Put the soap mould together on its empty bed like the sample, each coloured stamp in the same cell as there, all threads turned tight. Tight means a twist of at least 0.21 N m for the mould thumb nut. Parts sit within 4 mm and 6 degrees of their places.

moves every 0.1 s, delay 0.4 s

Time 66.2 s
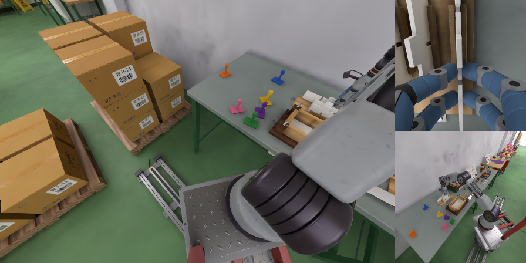C557 R677619368494600494569508571000t519492646i518508646m482508646r482492646e614517317

R471464466501500499500
R465471459501500499500
R463480455501500499500
R462487453502500499500
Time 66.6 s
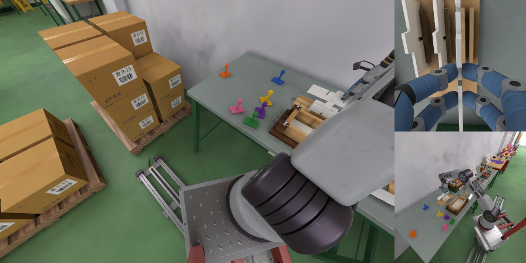C557 R674606364495600494570508571000t519492646i518508646m482508646r482492646e611510314

R461492453502500499500
R460498453501500499500
R461504453501500499500
R465511458
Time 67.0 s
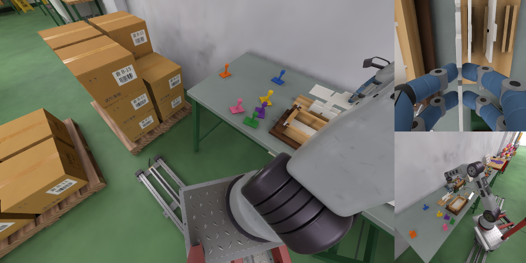C557 R659595346497600497570504572000t519492646i518508646m482508646r482492646e597489300

R471515466501500500500
R482516479
R492513489500500500500
R497509497
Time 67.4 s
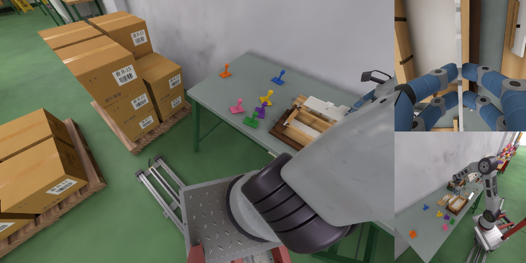C557 R642595326500600500570500572000t519492646i518508646m482508646r482492646e581476285

hold
hold
hold
R501503500
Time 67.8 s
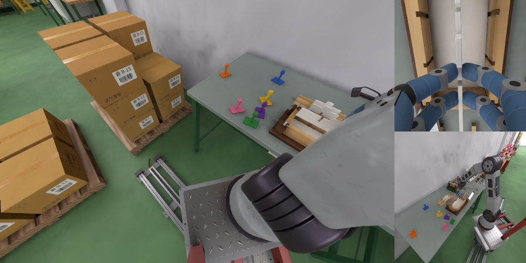C557 R635602317500600501570500572000t519492646i518508646m482508646r482492646e577473281

R501506500500500501500
R501506500
R500504500
R500504500
R500507500
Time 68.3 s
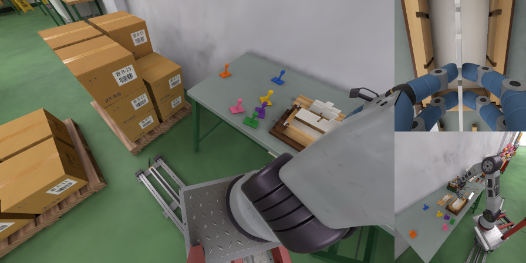C557 R635602318500600500569500572000t519492646i518508646m482508646r482492646e578473281

R500514500
R500520500
R500521500
R500518500
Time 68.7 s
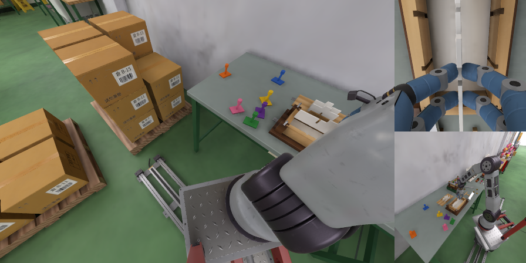C557 R635605318499600500570500572000t519492646i518508646m482508646r482492646e580475282

R500514501
R500510500
R500505500
hold
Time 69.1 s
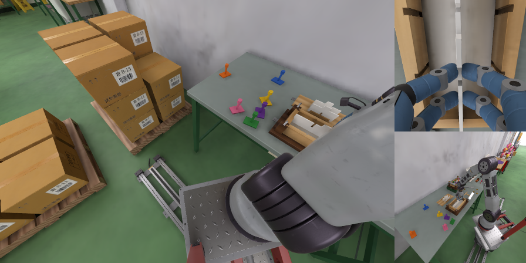C557 R635612318499600500570501572000t519492646i518508646m482508646r482492646e584477285

R500500500
hold
hold
hold
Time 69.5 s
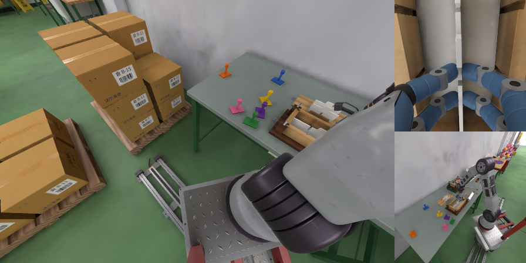C557 R635617318499600500570500572000t519492646i518508646m482508646r482492646e587479287

R500501500t500505498i500492497m500492497r500508497
Rt500501500i500499500m500499500r500501500
Rt500499500i500501500m500501500r500499500
hold
Rt500499499i500501499m500501499r500499499
Rt500499500i500501500
R500500500t500497500i500503500m500503500r500497500
R500497500
R500491500
R501486502i500502500m500502500r500498500
R504479509t500499500
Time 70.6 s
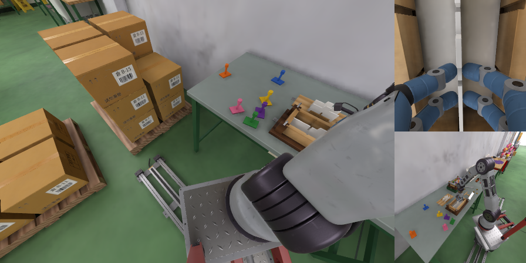C557 R635617318499600500570500572005t519490646i518510646m482510646r482490646e587479287

R508475519501500499500
R516480535501500498500m500501500
R522489550501500498500
R525498557502500498500
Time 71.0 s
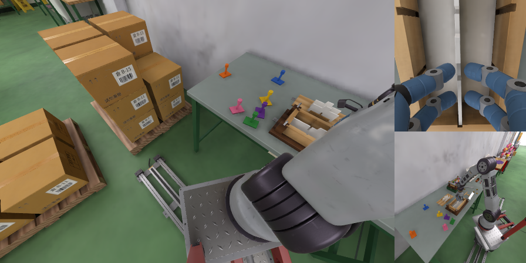C557 R636611319499600500570500572010t519487646i518513646m482513646r482487646e584477285

R525502556503500498500
R522508552502500498500
R519511544502500498500
R513512530502500498500
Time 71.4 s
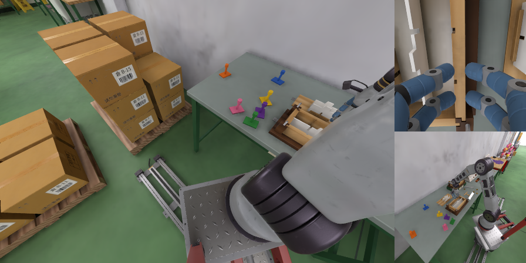C557 R645605339502600502570497572011t519487646i518513646m482514646r482486646e587481293

R508510517
hold
R501502501
hold
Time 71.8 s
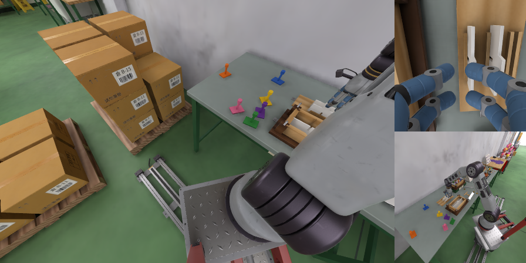C557 R653609357504600504569494572011t519487646i518513646m482514646r482486646e594490304

hold
hold
hold
R500508500
